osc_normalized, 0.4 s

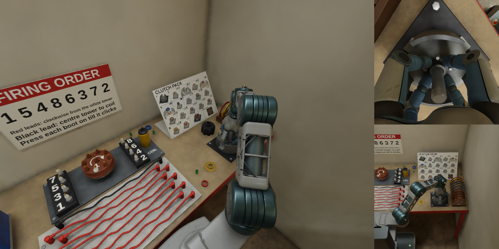R 338 -505 909, -1 2 -100, 2 100 2, 33, tips 0 -25 156, 28 0 157, 0 27 157, -25 0 156. Base. Camera 4 106 1566, 57 -51 -64, -66 -75 0

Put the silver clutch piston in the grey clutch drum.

[0.000, 0.000, 0.064, 0.000, 0.000, 0.000, 0.46, 0.000, -0.014, 0.006, -0.011, 0.000, -0.001, 0.000, -0.002, -0.001, -0.007, 0.000, 0.005, 0.000, 0.000, 0.000]
